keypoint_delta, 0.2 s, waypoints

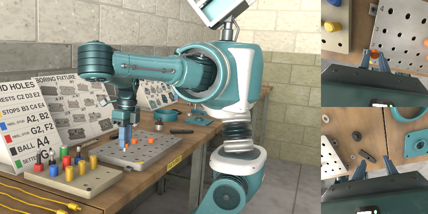R 106 264 1585, 0 100 0, 44 0 90, 50. L -101 350 1070, 0 100 -1, 44 1 90, 23. Base. Camera 431, 1 20 98, 100 -6 0

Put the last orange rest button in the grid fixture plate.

R500501500500499500500499500 L523501561496500494504500510
